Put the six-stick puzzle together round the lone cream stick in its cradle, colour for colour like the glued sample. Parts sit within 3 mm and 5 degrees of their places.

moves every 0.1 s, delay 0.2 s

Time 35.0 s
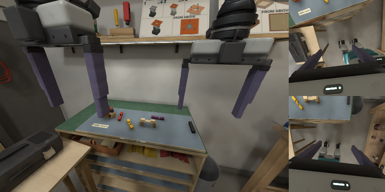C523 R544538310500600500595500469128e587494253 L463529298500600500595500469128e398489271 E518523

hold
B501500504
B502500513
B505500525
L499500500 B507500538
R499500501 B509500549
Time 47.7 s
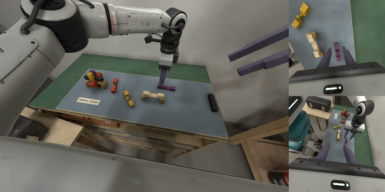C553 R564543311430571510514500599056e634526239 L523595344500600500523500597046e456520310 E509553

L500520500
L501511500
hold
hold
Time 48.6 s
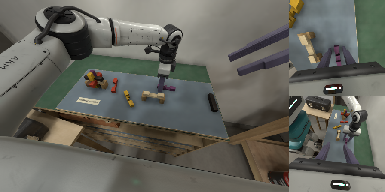C553 R564543311430571511514500599056e634526239 L523605344500600500523500597046e457524311 E509553

L500500500500500500475
L500500500
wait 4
R490501504e498495505 L497490497499499497500
R478502509 L493480493498499493500
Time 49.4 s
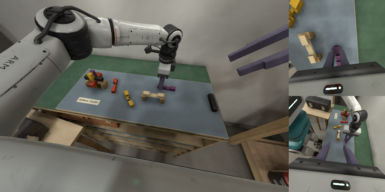C553 R564543311430571511515500599056e634526239 L523605344500600500523500597019e457524311 E509553

R466502513 L487471489496498484500
R457504517 L482463484494497476500e422489499
R450505520 L480454480494497471500e413497491
R446505521e481490535 L480449479493497470500e416508483
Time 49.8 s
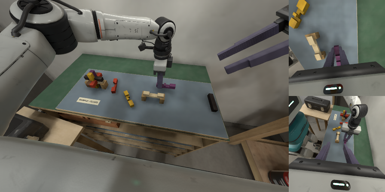C553 R553544315430571510514500599056e630523247 L519595340518598497521499598019e434519312 E509553

R448506521e479490535 L481452482493498472500e429514478
R451508519e478492532 L484458485494498475500
R461515513 L489468489496498481500
R471519508 L492479493497499488500
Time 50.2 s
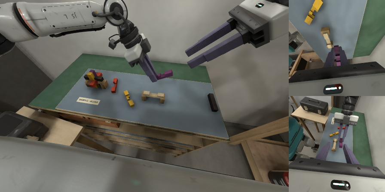C553 R530547324430571510514500599056e621519263 L511574332558581492516499599019e402523302 E509553

R480518505 L497490496498500494500
R486514503
R493507501
L500499500
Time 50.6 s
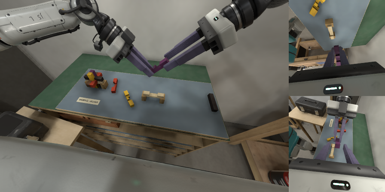C553 R517554327430571510514500599056e617521269 L508566329570571490514500599019e396526299 E509553

hold
hold
R501500501499500500460
R502499501499500500460
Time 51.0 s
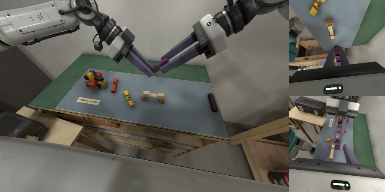C553 R516555327430571510514500599056e617521269 L508566329570571490514500599019e396526299 E509553

R501499501500500500460
hold
R500500500500500500463
hold
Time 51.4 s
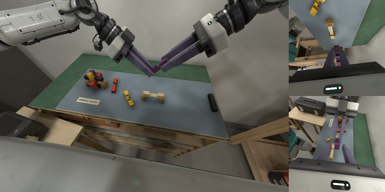C553 R517555328430571510515500599026e617521269 L508566329570571490514500599019e396526299 E509553

hold
hold
hold
hold
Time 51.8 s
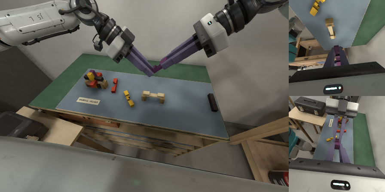C553 R517555328430571510515500599018e617521269 L508566329570571490514500599019e396526299 E509553

L500500500500500500527
hold
hold
hold
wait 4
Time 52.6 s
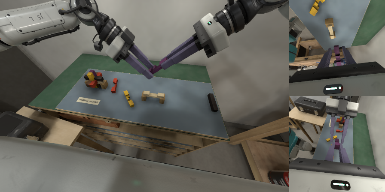C553 R517555328430571510515500599018e617521269 L508566329570571490514500599046e396526299 E509553

L492493501
R500501500500499499500 L482488504501501501500
R499503499501494496500 L469491510502503504500
R498506499502487493500 L458499516503506508500
R497511499502480490500 L450505521505508512500
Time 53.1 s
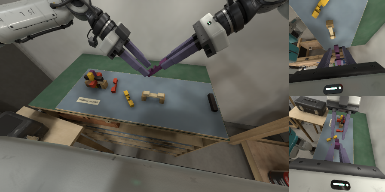C553 R517556327432573508510499599018e615521271 L500562331568573490516499599046e393525296 E509553

R496514499503474487500e468493527 L446509524506509514500e499492497
R496516499505470485500e460489528 L443511525506509514500e500492499
R497516499506468483500 L442512525506510515500e501493499
R498516500508467483500 L442512525506510515500
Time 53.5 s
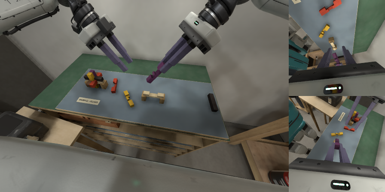C553 R515562327451586486466496594018e602518281 L473566342549586488531495595046e391523295 E509553

R498516502510466485500 L443511526506510515500
R498517504512466487500 L443511526507509515500
R497516505513466488500e472493508 L442511527507509515500
R496515505514466489500e479492504 L442511527506510515500
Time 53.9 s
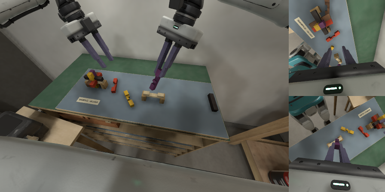C553 R514569327477596481427496568018e584516289 L451570352531595491544495589046e392521295 E509553

R496515506515468491500e486495503 L443512526506510515500
R497520506512474493500e492500502 L446519525507509515500
R497524504508481495500 L453526523506508513500
R498523502504490498500 L467534516504505509500
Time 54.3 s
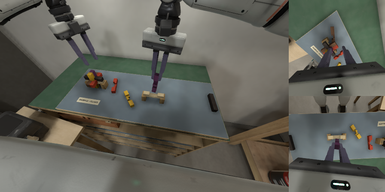C553 R512578330499600497403500522018e576514291 L423578364507600497559498581046e393521296 E509553

R500519501 L482538509503503505500
R501511500 L493532504502501503500
L498522501
L500511500
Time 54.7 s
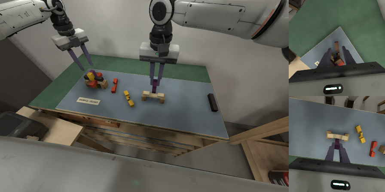C553 R512585330500600499401500517018e577518292 L416592367500600500562500579046e392526296 E509553

hold
hold
hold
R500501499501500500500
R500502499
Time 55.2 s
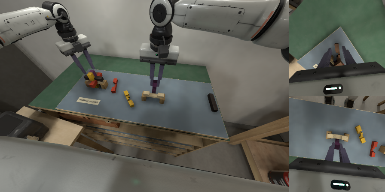C553 R512585330500600499401500517018e577518292 L416594367500600500562500579046e392528296 E509553

R501503499
R500505498
R500504498
R500503498
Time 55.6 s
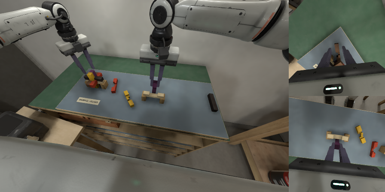C553 R512586330500600500401500517018e578518292 L416594367500600500562500579046e392527296 E509553

R499502498
R499502496
R499502494
R499502494
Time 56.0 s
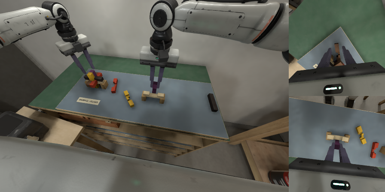C553 R512587329500600501401500517018e578518292 L416594367500600500562500579046e392528296 E509553

R499502494
R499502494
R499501495
R499501496
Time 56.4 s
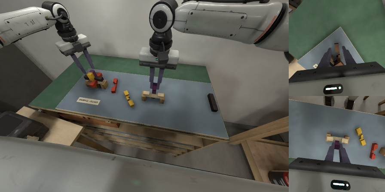C553 R512587327500600501401500517018e579518292 L416594367500600500562500579046e392528296 E509553

hold
R500501500
hold
hold
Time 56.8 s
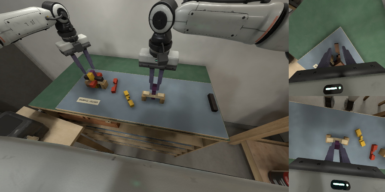C553 R512587326500600501401500517018e579518292 L416594367500600500562500579046e392528296 E509553

R500501500500500500517
hold
hold
hold
hold
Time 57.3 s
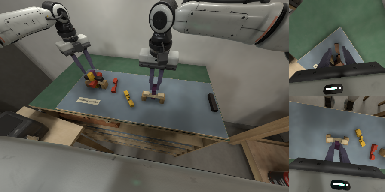C553 R512587326500600500401500517035e579518292 L416594367500600500562500579046e392527296 E509553

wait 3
L500512500
L500523499
L500524499
L500519500
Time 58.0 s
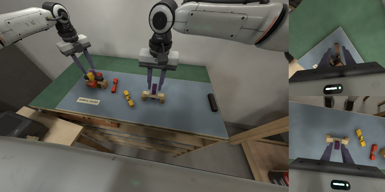C553 R512587326500600500401500517035e579518292 L416599367500600500562500579046e392529296 E509553

L500511500
L500504500
hold
hold
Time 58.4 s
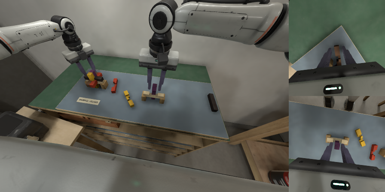C553 R512587326500600500401500517035e579518292 L417604367500600500562500579046e392532296 E509553

L500500500500500500460
L500500500500500500460
L500500500500500500460
hold
L500499500500500500476
hold
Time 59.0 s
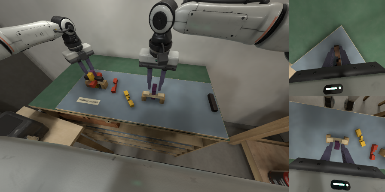C553 R512587326500600500401500517035e579518292 L417604367500600500562500579018e392532296 E509553

hold
hold
R500492500 L500497501500496500500
R500484500 L500495503500491500500
R500478500e497486497 L501496504500487500500e504495503
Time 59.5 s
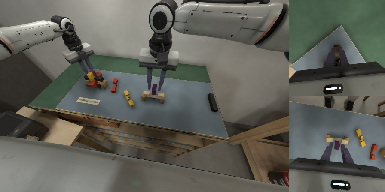C553 R512584326500600500401500517035e579518291 L416603367500600500558500581018e392531296 E509553

R500476500 L501499504500484500500
R500479500 L500500504500483500500
R500485499 L500500504500483500500
R500492500 L501500504500483500500
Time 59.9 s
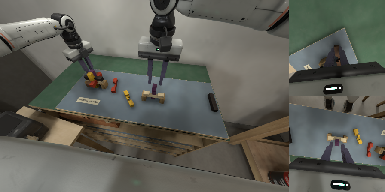C553 R512576326500600500401500517035e578512290 L417603369500600500540500592018e394530298 E509553

L501500504500484500500
L500503503500489500500
L500505502500493500500
L500504500
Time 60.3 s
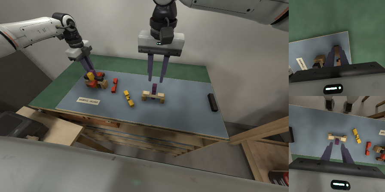C553 R512574326500600500401500517035e578511290 L417603371500600500518500598018e395530299 E509553

L500501500501499500500
hold
L500499500500500500500
L500500500499500500520
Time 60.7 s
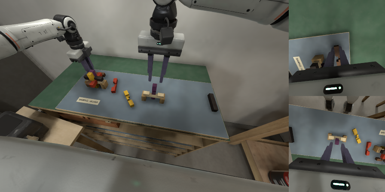C553 R512574326500600500401500517035e578511290 L417604371500600500515500599018e395531299 E509553

hold
hold
hold
hold
hold
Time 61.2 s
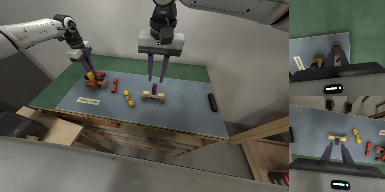C553 R512574326500600500401500517035e578511290 L417604371500600500515500599018e396531299 E509553

hold
hold
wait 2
R511500495 L500490500500501500540
R524500490 L500481500500505500540
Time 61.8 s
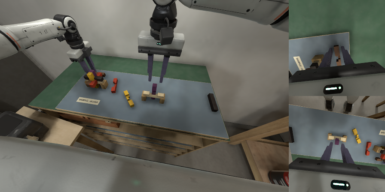C553 R512574326500600500401500517035e578511290 L417604371500600500515500599038e396531299 E509553

R537500484e536499487 L502481499500514500540
R546500480e545499480 L503486500500523500540
R553500478e549502474 L503491500500530500540
R557500476e550506469 L504493499500533500540
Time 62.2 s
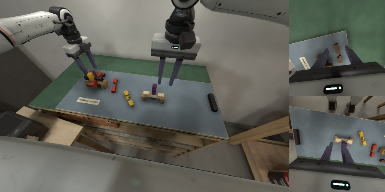C553 R530574319499600501401499517035e594512284 L418596371500600500540500592091e396528299 E509553

R559500475e548506464 L505494499500534500500
R558500475499500499500e544507460 L505496499500534500500
R552500477e537508461 L506498499500535500500
R545500481e529509465 L507499499500535500500
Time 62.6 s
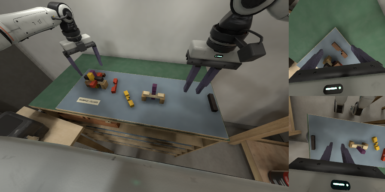C553 R552574309499600501402499517035e616514268 L419594370500600500577500564120e396527299 E509553

R534499486e520507473 L508500499500534500500
R523500490e512505482 L508500499500533500500
R511500495 L506500499500529500500
R503500499 L505500499500524500500
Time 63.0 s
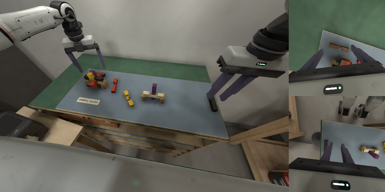C553 R568574303500600501401499517035e626518255 L423594370500600500599500516120e396527299 E509553

L504500500500518500500
L503500500500512500500
L502500500500506500500
hold
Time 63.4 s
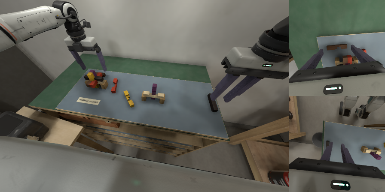C553 R569574302500600500401500517035e626518255 L425594370500600500599500486120e397528300 E509553

hold
hold
L499512500
L498523500500499500500
L498525500
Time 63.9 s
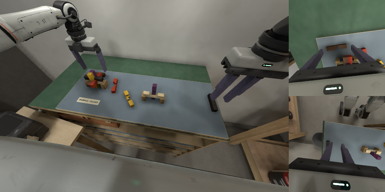C553 R569574302500600500402500517035e626518255 L425594370500600500599500485120e397529300 E509553

L500520500
L500511500
hold
hold
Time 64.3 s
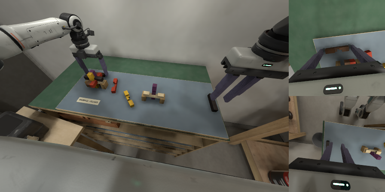C553 R569574302500600500402500517035e626518255 L425605370500600500599500486120e397532300 E509553

hold
L500500500500500500460
L500500500500500500460
L500500500500500500460
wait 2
L500500500500500500460
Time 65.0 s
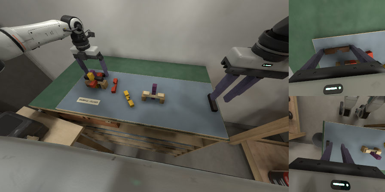C553 R569574302500600500402500517035e626518255 L425605370500600500599500486099e397532300 E509553

L500500500500500500490
L500500500500500500490
L500500500500500500490
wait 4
L500489500
L500476500
L500462500
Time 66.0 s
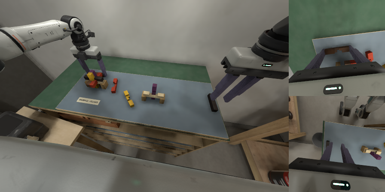C553 R569574302500600500402500517035e626518255 L425603370500600500599500486099e397531300 E509553

L503454499500499500500
L513452493499493500500e505478500
L525456486499486500500e505477499
L538472478500479501500
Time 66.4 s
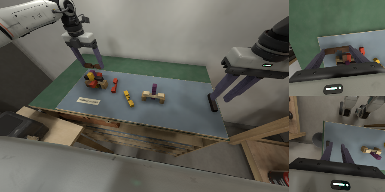C553 R569574302500600500402500517035e626518255 L427584368501600500600499491099e397524299 E509553

L548489472499474500500
L552498470499471499500
L553500470499470499500
L553500470500470499500
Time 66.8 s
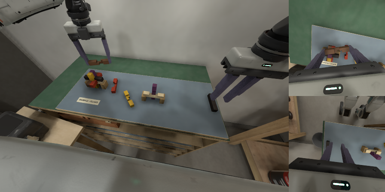C553 R569574302500600500402500517035e626518255 L447576357499600500596500528099e399519300 E509553

L554500470500471499500e519491508
L554501470499471499500e524489509
L553500470499470499500
L553500470500470499500
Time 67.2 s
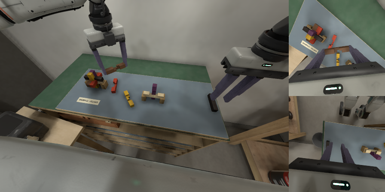C553 R569574302500600500402500517035e626518255 L470576344499600500574500568099e408515303 E509553

L553500470500470499500
L553501470500470499500
L549504472500473499500
L534517481500481499500e527499505
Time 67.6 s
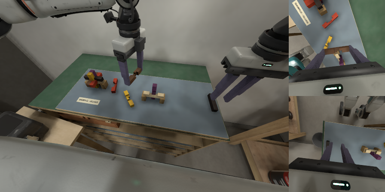C553 R569574302500600500402500517035e626518255 L497576329499600500531500595099e423511308 E509553

L517530490499490499500e515508505
L506530496499496499500
L501522500
L500511500
